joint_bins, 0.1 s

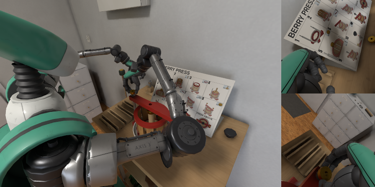R joints 89 29 -56 101 107 -90 -38, 427 8 242, 0 0 -100, -35 94 0, 21, tips 15 29 124, 24 66 125, 7 64 125, -10 42 56, -22 42 51. L joints 119 56 -100 103 96 -56 7, 565 153 201, -1 0 -100, -76 65 1, 16, tips 17 -25 107, 17 -68 108, 6 -44 74, -10 -40 66, -22 -39 59. Torso joints 178. Base. Camera 129 -460 580, 50 68 -54, 76 -64 -10

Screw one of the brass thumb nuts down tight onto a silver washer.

127 128 128 128 128 128 128 16 128 128 128 128 128 128 128 128 128 128 128 128 128 128 128 128 128 128 128 128 128 128 43 128 128 128 128 128 128 128 128 128 128 128 128 128 128 128 128 128 128 128
